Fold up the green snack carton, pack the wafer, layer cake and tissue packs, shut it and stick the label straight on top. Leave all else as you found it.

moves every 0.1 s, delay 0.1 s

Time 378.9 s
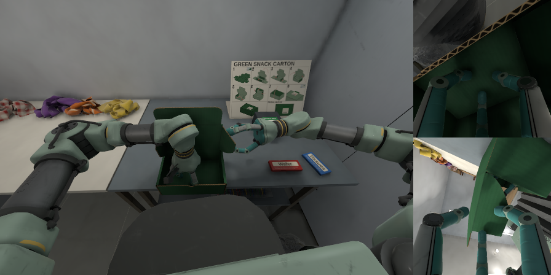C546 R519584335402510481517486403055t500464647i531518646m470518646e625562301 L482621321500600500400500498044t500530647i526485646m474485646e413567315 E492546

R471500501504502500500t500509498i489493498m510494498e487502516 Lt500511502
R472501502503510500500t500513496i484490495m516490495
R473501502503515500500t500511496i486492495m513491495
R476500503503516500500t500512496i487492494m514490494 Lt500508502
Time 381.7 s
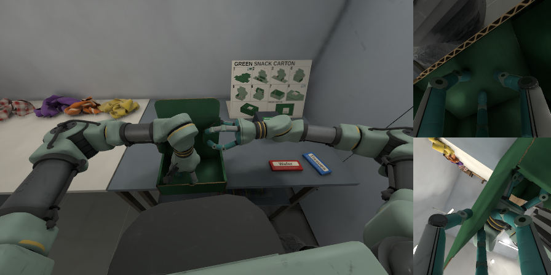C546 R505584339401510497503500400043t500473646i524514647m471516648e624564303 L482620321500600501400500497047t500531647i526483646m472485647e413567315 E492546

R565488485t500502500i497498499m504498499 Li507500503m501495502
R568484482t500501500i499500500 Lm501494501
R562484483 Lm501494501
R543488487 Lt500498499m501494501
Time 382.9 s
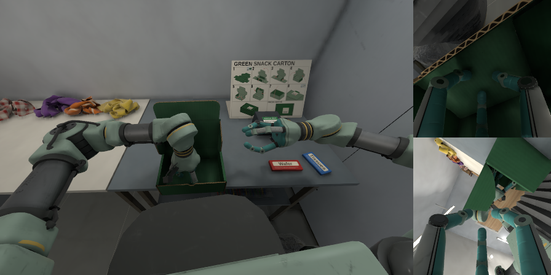C546 R534579332401514497503500400049t500467647i528516647m472516647e637557281 L483620321501600500400501497044t500529646i526486647m474484647e413567315 E492546

R537512496501500458500 L504490509509497501500m500496501
R544515495501500451500m493504500 L503490517516498502500i505498501m499500500
R548517496501501445500 L500492522521499502500i497500499m499504499
R551519497501501441500e494478513 L498494524522500501500i494501498
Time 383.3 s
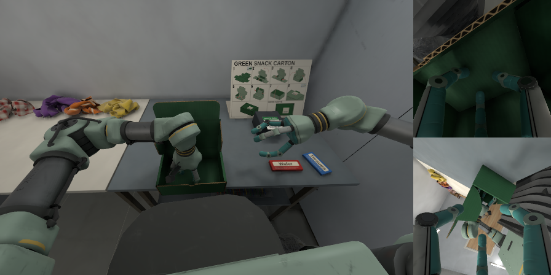C546 R547584330418556497504499400077t500454647i540523647m460523647e639551277 L484618325499599512400500494048t500529646i532484648m474482647e414564316 E492546

R552520498502501438500 L497496529517500501500m500503499
R553521498502501438500 L497497535511500500500
R554522497502501441500 L497498541505500500500
R554524497502501448500 L497499544
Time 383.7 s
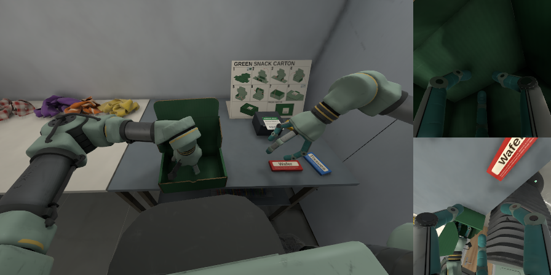C546 R565593330467595499502500400077t500453647i541523647m460523647e636545284 L483618336498596527400500494044t500529646i527485647m474485646e414562316 E492546

R550526496501500463500 L497498546
R544525496500500478500 L497499546
R531520495 L497498544
L497499540
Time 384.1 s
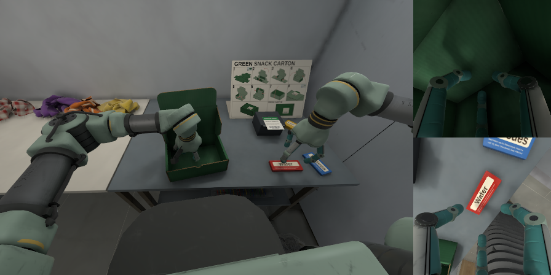C546 R580601329499600500501500400077t500453647i541523647m460523647e635544284 L482618350498596527400500494044t500529646i527485647m474485646e416561316 E492546

L497499529
L497498515
L499490494
L500478475
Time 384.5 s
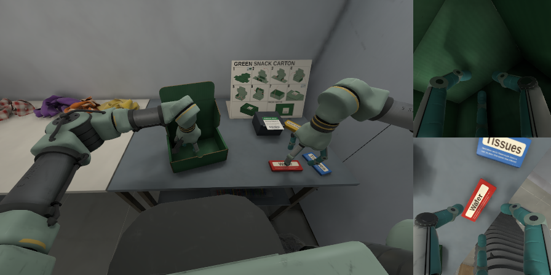C546 R582602329500600500501500400077t500453647i541523647m460523647e636545283 L482617357498596527400500494044t500529646i527485647m474485646e417561316 E492546

L500461461498500500500
L497447454495500500500
L491438453492500499500
L482435455490499497500
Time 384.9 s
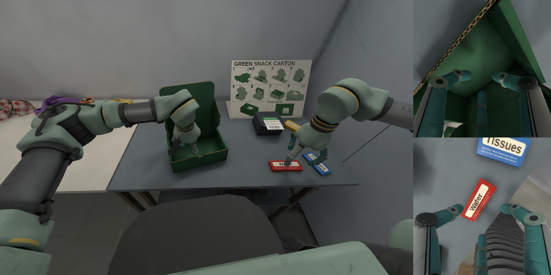C546 R582602329500600500502500400077t500453647i541523647m460523647e636545284 L481604345499597524400500494044t500529646i527485647m474485646e414552316 E492546

L465443458489496491500
L448454460490492485500
L433465463490489480500
R499498499 L424472467491488479500
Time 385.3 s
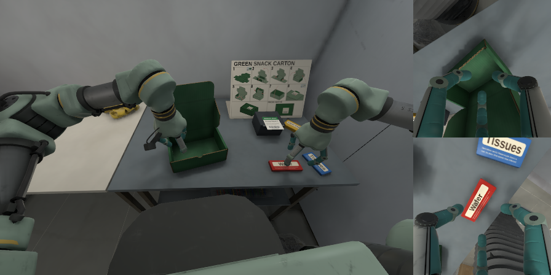C546 R582602329500600500501500400077t500453647i541523647m460523647e635545284 L469588332510598514401512488044t500529646i527485647m474485646e397548308 E492546

L420475476494490483500
L419476485
L421476494
L423476499
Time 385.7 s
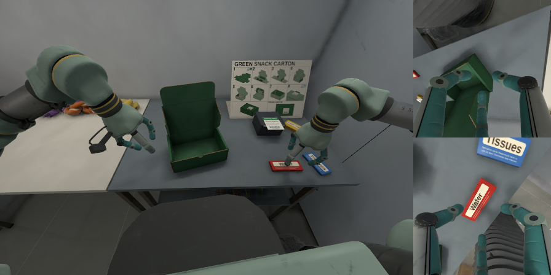C546 R582602329500600500502500400077t500453647i541523647m460523647e636545284 L446581327523597511406525478044t500529646i527485647m474485646e375550289 E492546

L433479502499500500500
L445483502
L464489501
L481493500500500500500
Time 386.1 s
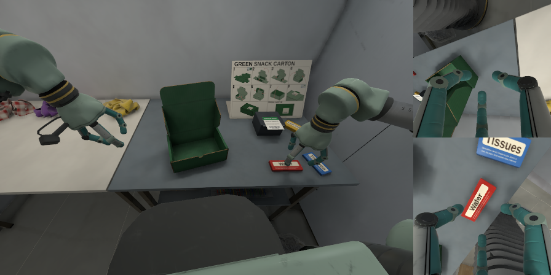C546 R582602329500600500502500400077t500453647i541523647m460523647e636545284 L427575327524597510406525478044t500529646i527485647m474485646e367546276 E492546

hold
L498498499
hold
hold
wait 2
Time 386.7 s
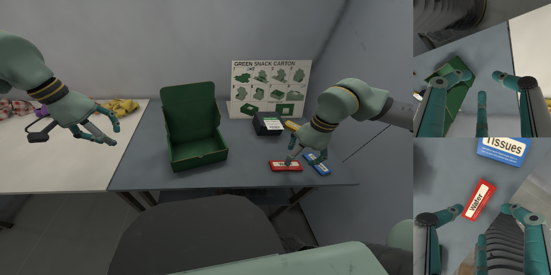C546 R582602329500600500502500400077t500453647i541523647m460523647e636545284 L425575328524597510406525478044t500529646i527485647m474485646e366546275 E492546

hold
L499499498
hold
hold
R500498498
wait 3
R500511500
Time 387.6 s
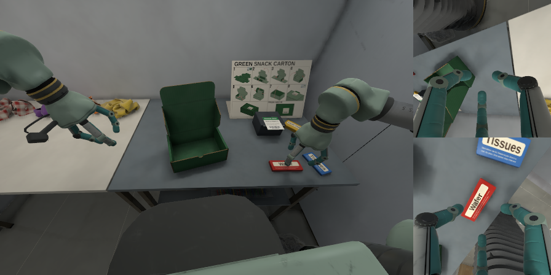C546 R582602329500600500502500400077t500453647i541523647m460523647e636545284 L425575327524597510406525478044t500529646i527485647m474485646e366546275 E492546

R501524500
R502538500
R502544500501500500500
R501541500
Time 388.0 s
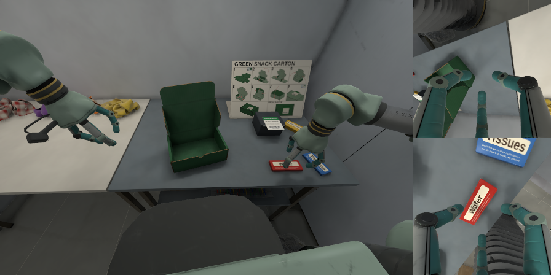C546 R583610329500600499501499400077t500453647i541523647m460523647e636548284 L425575327524597510406525478044t500529646i527485647m474485646e366546275 E492546

R500535499
R500522499
hold
hold
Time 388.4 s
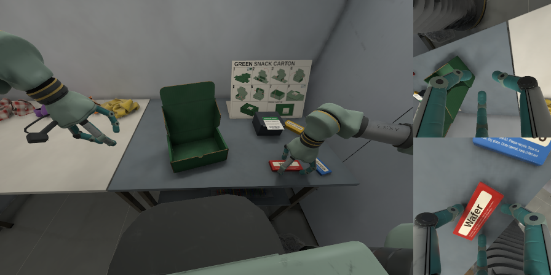C546 R583620329500600500501500400077t500453647i541523647m460523647e636551284 L425575327524597510406525478044t500529646i527485647m474485646e366546275 E492546

Rt500504500i496498500m504498500
Rt500512500i489494500m510494500
Rt500512500m510494500
Rt500512500i489494500m511494500
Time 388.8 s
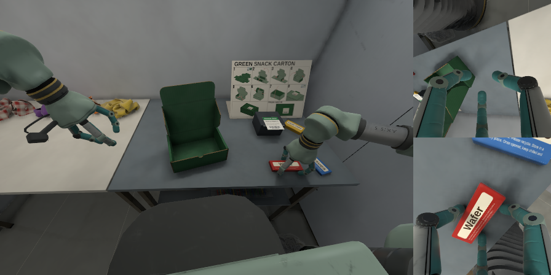C546 R583621329500600500501500400065t500460647i535521647m465521647e636551284 L425575327524597510406525478044t500529646i527485647m474485646e366546275 E492546

Rt500502499i498498499m501498499
Rt500506498i495495498m504495498
Rt500510497i492492496m507492497
Rt500512497i491491497m509492497
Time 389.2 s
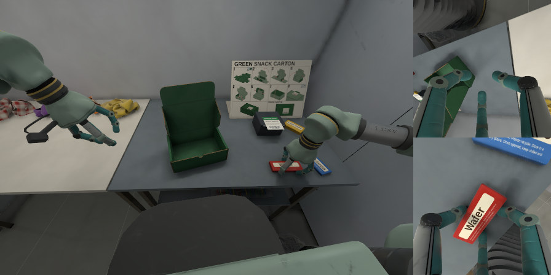C546 R583621329500600500501500400061t500460647i531520647m468520646e636551284 L425575327524597510406525478044t500529646i527485647m474485646e366546275 E492546

Ri493492497
Rt500511497i495492498m506492498
Ri496492498m504492498
hold
Ri497491498m503492498
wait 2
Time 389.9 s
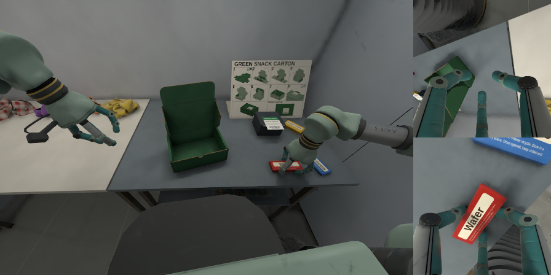C546 R583621329500600500501500400057t500459647i529518646m471518646e636551284 L425575327524597510406525478044t500529646i527485647m474485646e366546275 E492546

R499484499i492494498m507494498e499493501
R499467499e499487500
R497445500
R492432502500499500500t500511498i496493498m504494498
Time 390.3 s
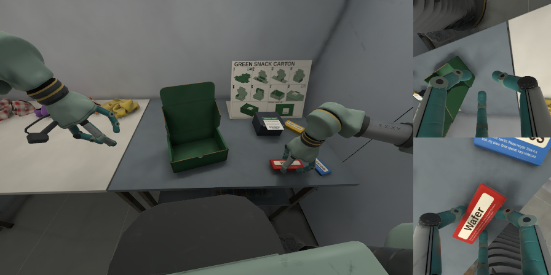C546 R583614329500600501501501400053t500460647i525519645m475519645e636548284 L425575327524597510406525478044t500529646i527485647m474485646e366546275 E492546

R476433509500495500500
R457443517500490500500i499493499m502493499
R439462525499485499500
R427479530499483499500
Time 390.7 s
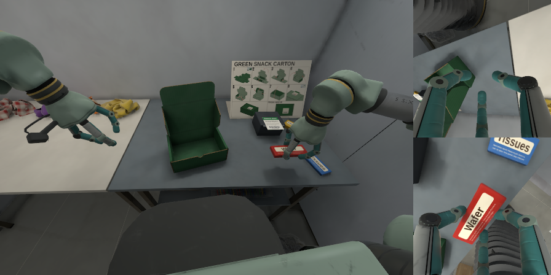C546 R573596334500600501509501400052t500460647i525518645m475518645e630540293 L425575327524597510406525478044t500529646i527485647m474485646e366546275 E492546

R420490529500482500500i499493499m501492499e442480568
R417496524500483500500
R415497512500488501500
R414498500 L500498498
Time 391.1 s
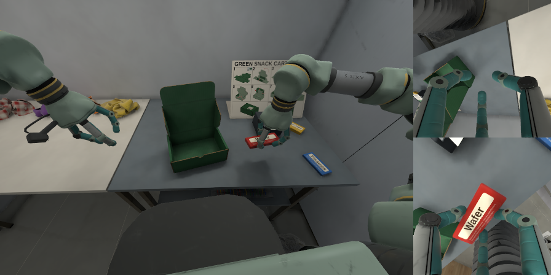C546 R548593342501600500527500404052t500459647i525518645m475518645e612534313 L425575327524597510406525478044t500529646i527485647m474485646e366546275 E492546

R414499490500497501500
R414499485i500493499m500493499
R414500485
R414501488
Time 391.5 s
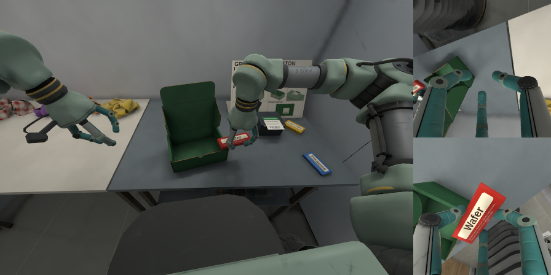C546 R521593339501600500530500405053t500459647i525518645m474518645e590533327 L425575327524597510406525478044t500529646i527485647m474485646e366546275 E492546

R418503500
R424504512
R439505523i501492499m500492499
R455505526
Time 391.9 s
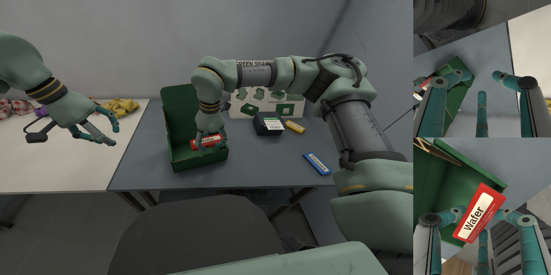C546 R497595341501600499530499404053t500459647i525518645m474518645e567534334 L425575327524597510406525478044t500529646i527485647m474485646e367546275 E492546

R474504521
hold
hold
Ri502492499m499492499
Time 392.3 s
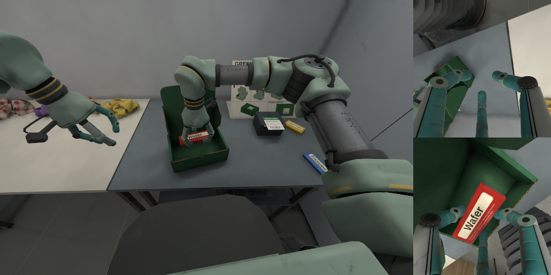C546 R490596346500600499530499404053t500459647i525517645m474518645e560534335 L425575327524597510406525478044t500529646i527485647m474485646e367546275 E492546

hold
R501499499501500500500
hold
hold
R501514498
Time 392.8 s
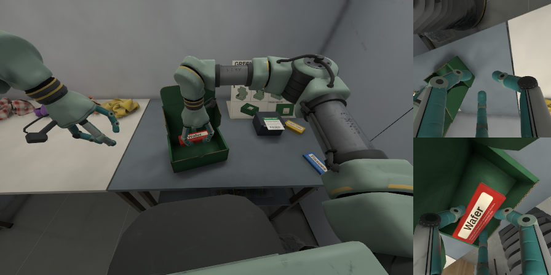C546 R490596346500600500530500404053t500458647i526517645m474518645e560534335 L425575327524597510406525478044t500529646i527485647m474485646e367546275 E492546

R501531498
R501549498
R501557499
R502554498
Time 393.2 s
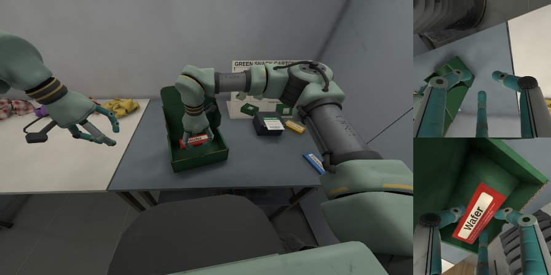C546 R490605346500600500530500404053t500458647i526517645m474518645e560542336 L425575327524597510406525478044t500529646i527485647m474485646e367546275 E492546

R502545498t500510498i500496500m500496500
R501529498t500503500i500498500m500498500
Rt500499500i501500500m499500500
Rt500498500i502501500m498501500
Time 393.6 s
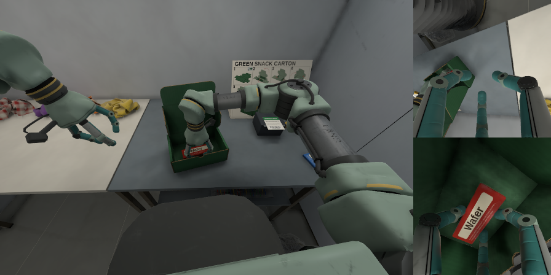C546 R490619346500600500530500405054t500458647i526518645m475518645e559550337 L425575327524597510406525478044t500529646i527485647m474485646e367546275 E492546

Rt500497500i504501500m496501500
Rt500496500i505502500m495502500
Rt500494500i511505501m489504501
Rt500497500i510504501m490504501
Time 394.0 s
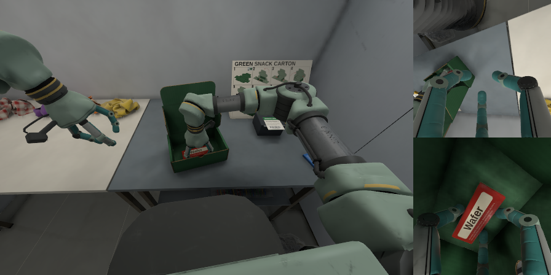C546 R490620346500600500530500404063t500453647i530519646m470520645e559550337 L425575327524597510406525478044t500529646i527485647m474485646e367546275 E492546

Rt500501500i508503501m492503501
Rt500503499
Rm497500500
Ri501500500
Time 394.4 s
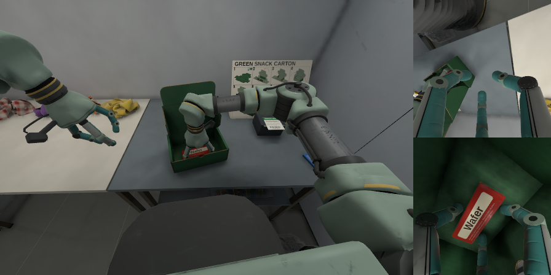C546 R490620346500600500530500404075t500454646i539523647m461523646e559550337 L425575327524597510406525478044t500529646i527485647m474485646e367546275 E492546

Ri501500500m499500500
hold
hold
hold
R502499499
hold
hold
R502499500
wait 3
R501480499t500496500i504502500m496502500
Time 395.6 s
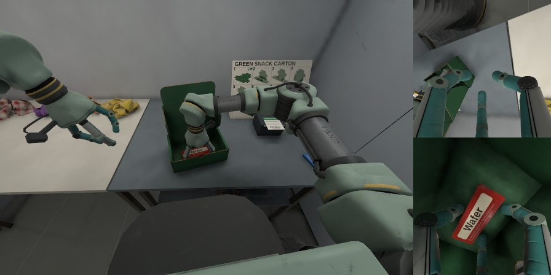C546 R491620346500600500530500404076t500454646i540523647m460523646e560550337 L425575327524597510406525478044t500529646i527485647m474485646e367546275 E492546

R502460498t500494500i506503500m495503500
R504438496m495503500
R510428490
R526437478
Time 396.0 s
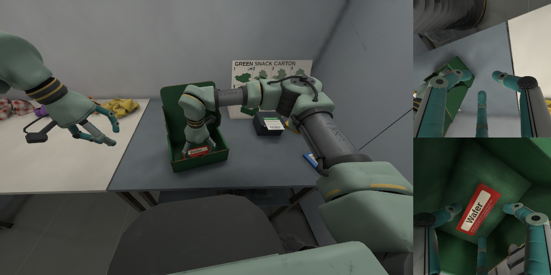C546 R491609346500600501529501404087t500449646i545526647m456526647e561541336 L425575327524597510406525478044t500529646i527485647m474485646e367546275 E492546

R545452468
R565473472
R578485484
R585493499
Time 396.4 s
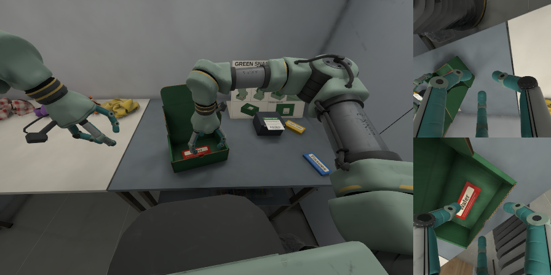C546 R504594338500600501530501405088t500448646i545526647m455526646e578533332 L425575327524597510406526478044t500529646i527485647m474485646e367546275 E492546

R587497508
R587498514
R586499519499501500500
R584500525499508500500
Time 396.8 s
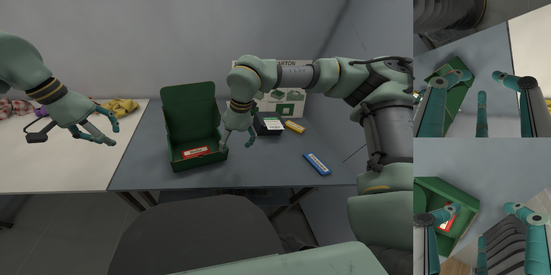C546 R530593341500600501530501404088t500448646i545526647m455526646e601533321 L425575327524597510406525478044t500529646i527485647m474485646e366546275 E492546

R581500533500516500500
R578501540500526499500
R575501545500533499500
R573502548500538499500
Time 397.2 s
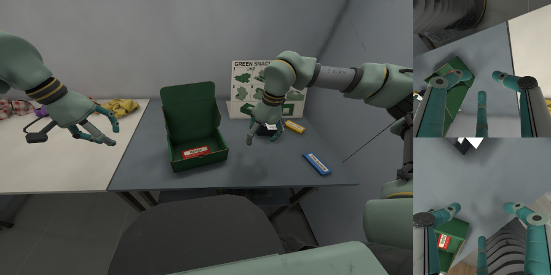C546 R555594351499600500513500401088t500448646i545526647m455526646e615535311 L425575327524597510406525478044t500529646i527485647m474485646e366546275 E492546

R572502549500540499500
R572502550501540499500
R572502550501540499500
R572502550501540499500
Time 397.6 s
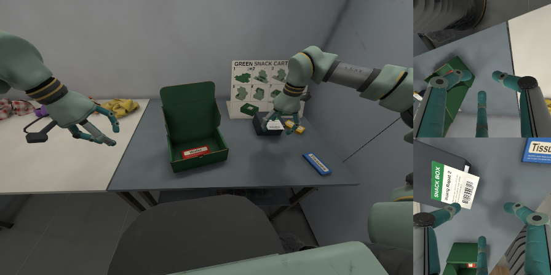C546 R577595367499600499471499404088t500448646i545526647m455526646e618537309 L425575327524597510406525478044t500529646i527485647m474485646e366546275 E492546

R571503550501539499500
R568506546501536499500
R564509542501531499500
R555514532501521499500
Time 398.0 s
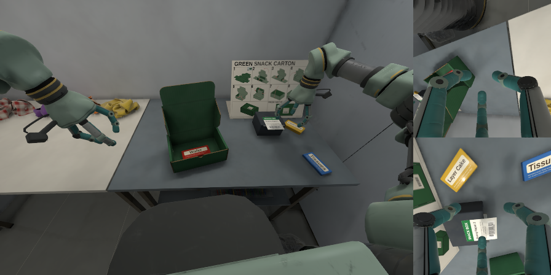C546 R599596382499600500435499424088t500448646i545526647m455526646e613539314 L425575327524597510406525478044t500529646i527485647m474485646e366546275 E492546

R545518523501512499500
R530516513
R516510506
hold
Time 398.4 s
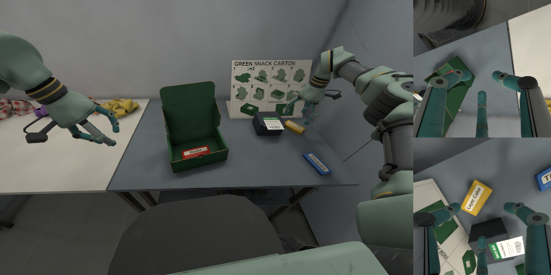C546 R613601390500600500425499434088t500448646i545526647m455526646e606543319 L425575327524597510406525478044t500529646i527485647m474485646e366546274 E492546

hold
hold
hold
hold
hold
